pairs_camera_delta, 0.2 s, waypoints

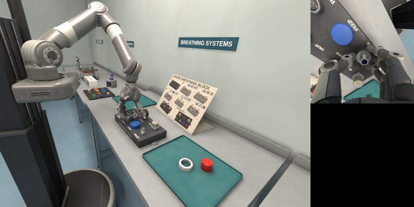R -153 67 857, -12 91 41, -98 -17 10, 38, tips 0 -28 176, 30 19 176, 0 33 179, -30 19 176. Base. Camera 487, 4 -92 -39

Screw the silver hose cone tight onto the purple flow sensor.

position x=+0 y=+1 z=-2 rotation rx=-0.6 ry=+8.6 rz=+4.1 grip=-15 thumb thumb_x=+0 thumb_y=+10 thumb_z=-3 index index_x=+0 index_y=+1 index_z=+0 middle middle_x=+0 middle_y=-19 middle_z=-5 ring ring_x=+0 ring_y=+1 ring_z=+0 | base forward=+0 left=+0 turn_left=+0.0
